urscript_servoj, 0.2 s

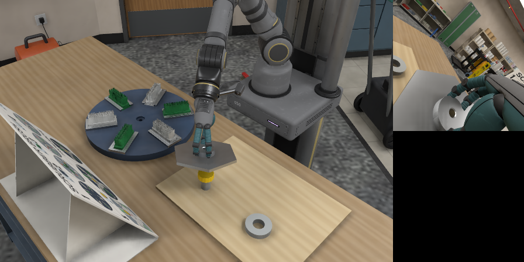R joints 42 30 67 103 -31 14 1, 564 179 126, 23 16 -96, 80 54 28, 35, tips 7 15 104, 29 62 105, 3 63 104. Torso joints 489. Base. Camera 1036 654 726, -53 -56 -63, -73 69 0
servoj([0.7346, 0.5277, 1.1687, 1.7955, -0.5411, 0.2467, 0.0164])
rq_move(145)
set_thumb([0.007, 0.015, 0.104])
set_index([0.029, 0.062, 0.105])
set_middle([0.003, 0.063, 0.104])
set_torso([0.489])
set_base([0.000, 0.000, 0.0000])

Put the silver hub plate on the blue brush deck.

servoj([1.0159, 0.4605, 1.2826, 1.9104, -0.4785, 0.2192, -0.0089])
rq_move(183)
set_thumb([0.021, 0.053, 0.089])
set_index([0.017, 0.032, 0.093])
set_middle([0.003, 0.056, 0.102])
set_base([0.000, 0.000, -0.0003])
